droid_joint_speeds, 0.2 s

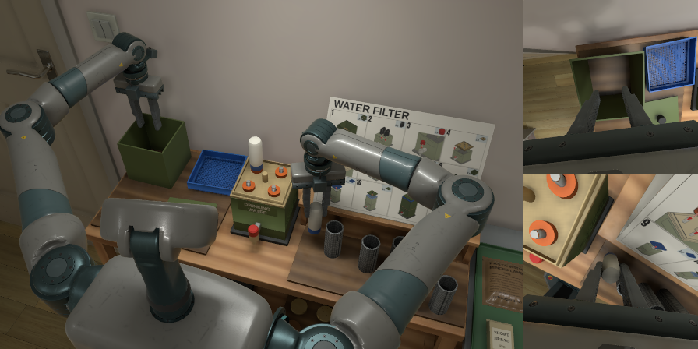R joints 92 27 -91 104 -88 89 -128, 579 -87 136, 0 0 -100, 43 -90 0, 34. L joints 99 51 -94 71 -86 94 -157, 697 468 198, 0 0 -100, 6 -100 0, 46. Torso joints 746. Base. Camera -257 -295 1175, 64 27 -72, 35 -94 -4

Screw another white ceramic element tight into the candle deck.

[0.27, -0.14, 0.21, -0.15, 0.31, 0.26, -0.18, 1.00, 0.00, 0.00, 0.00, -0.01, 0.00, 0.00, 0.00, 0.64, 0.000, 0.000, 0.000, 0.00]
